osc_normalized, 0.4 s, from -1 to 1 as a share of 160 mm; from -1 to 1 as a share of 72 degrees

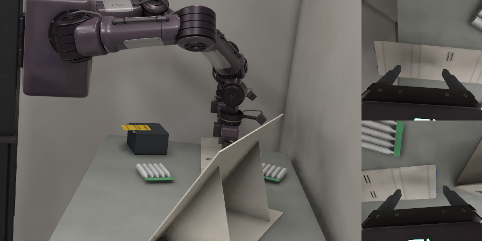R 531 -159 65, 1 6 -100, -29 -95 -6, 110. L 612 116 63, 1 1 -100, -29 -96 -1, 110. Base. Camera -77 -1720 617, 27 93 -26, 96 -26 10

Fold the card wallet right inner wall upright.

[-0.386, 0.025, -0.003, 0.001, -0.002, -0.092, -0.27, -0.001, -0.005, -0.224, 0.000, 0.000, 0.000, -1.00, 0.000, 0.000, 0.000]
